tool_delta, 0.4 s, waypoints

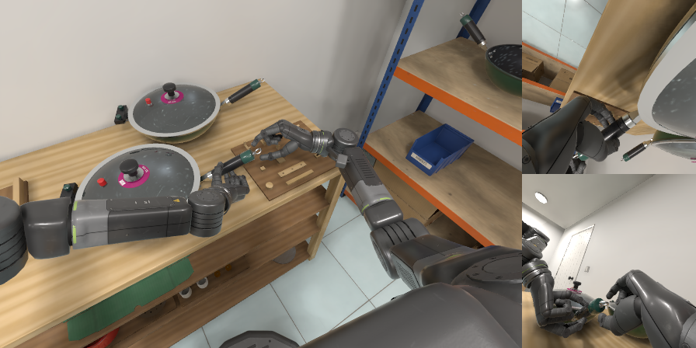R -2 479 484, -87 45 -19, -49 -83 28, 17, tips 15 25 125, 15 69 125, 6 43 74, -10 40 66, -21 39 59. L -97 526 452, -13 2 99, -46 -89 -4, 24, tips 15 -27 124, 24 -66 125, 7 -65 125, -10 -43 55, -22 -42 51. Base. Head -22 50. Camera 633, 0 77 64, 100 0 0

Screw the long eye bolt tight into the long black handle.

R502501500500500500489t500509500i500493500m500500501r500500500l500500500 L500500500500500500485t502485496i500506499m499511495r500501500l500500500 B500500500
